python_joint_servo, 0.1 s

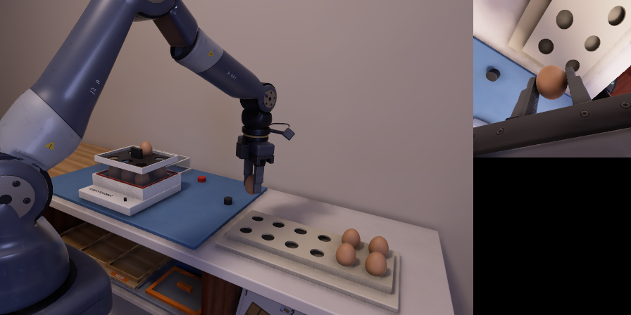R joints 21 41 76 -1 63 16, 528 -184 130, 0 -1 -100, -60 -80 1, 40. Torso joints 547. Base. Camera -139 -481 426, 85 44 -29, 48 -88 6
arm.servo_j([0.369, 0.720, 1.329, -0.015, 1.091, 0.277])
arm.gripper.move(0.040)
torso.move(0.547)
base.move(0.000, 0.000, 0.000)

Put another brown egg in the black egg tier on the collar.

arm.servo_j([0.263, 0.647, 1.409, -0.003, 1.093, 0.360])
arm.gripper.move(0.034)
